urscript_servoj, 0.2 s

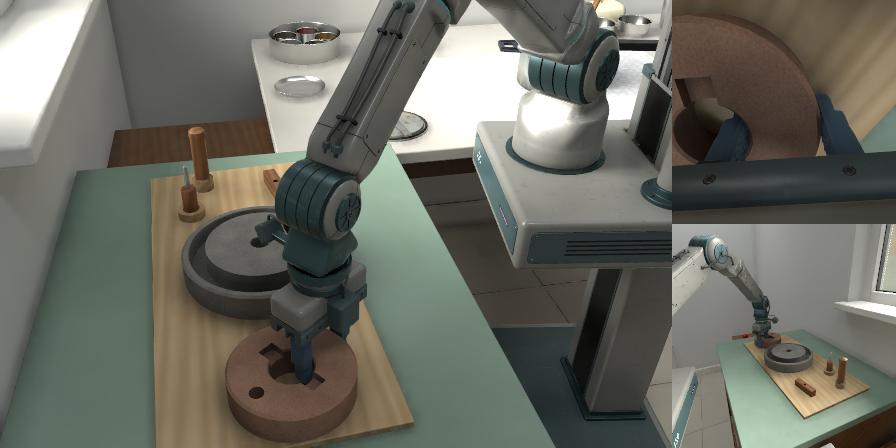R joints -44 48 6 83 -7 49 95, 461 441 25, 0 -1 -100, -67 -74 0, 51. Torso joints 455. Camera 451 1011 602, -1 -83 -56, -100 2 0
servoj([-0.7659, 0.8454, 0.1097, 1.4464, -0.1187, 0.8601, 1.6545])
rq_move(138)
set_torso([0.455])

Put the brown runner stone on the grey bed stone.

servoj([-0.7691, 0.8307, 0.1053, 1.4509, -0.1189, 0.8635, 1.6625])
rq_move(161)
